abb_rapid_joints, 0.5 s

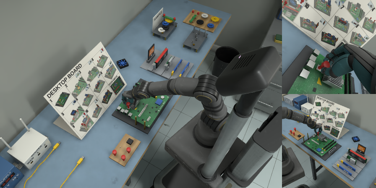R joints -86 17 -61 124 3 15 23, 443 184 73, -2 1 -100, 100 9 -2, 13, tips 12 27 105, 21 53 105, 5 52 105. Torso joints 523. Base. Camera -167 651 1157, 45 -41 -79, -67 -74 0
MoveAbsJ [-85.8,16.8,-60.7,123.7,2.8,14.6,23.1], vmax, fine, tool0;
g_MoveTo 13.4;
Set_thumb [12.4,26.5,104.5];
Set_index [21.0,52.9,105.4];
Set_middle [5.3,52.0,104.8];
Set_torso [523.4];
Set_base [0.0,0.0,0.0];

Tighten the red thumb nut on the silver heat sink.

MoveAbsJ [-90.4,53.8,-72.4,96.3,15.0,63.7,84.8], vmax, fine, tool0;
g_MoveTo 0.0;
Set_thumb [14.4,37.3,101.5];
Set_index [19.5,46.6,104.0];
Set_middle [5.3,47.1,103.5];
Set_base [0.0,0.1,0.0];
